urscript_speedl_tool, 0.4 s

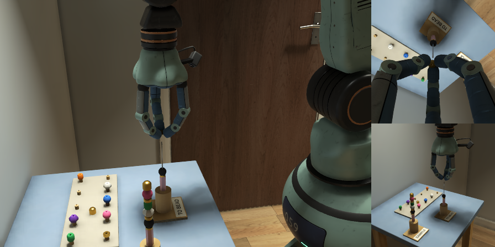R -45 256 601, 0 100 1, 29 1 -96, 7, tips 0 -13 146, 9 5 146, -10 6 146. Camera 434, 0 38 93, 100 0 0

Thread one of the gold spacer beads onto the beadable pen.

speedl(in_tool([0.000, 0.002, 0.027, 0.00, 0.00, 0.00]), a=5)
rq_move(255)
set_thumb([0.000, 0.000, 0.000])
set_index([0.004, 0.000, 0.002])
set_middle([-0.004, -0.005, 0.001])
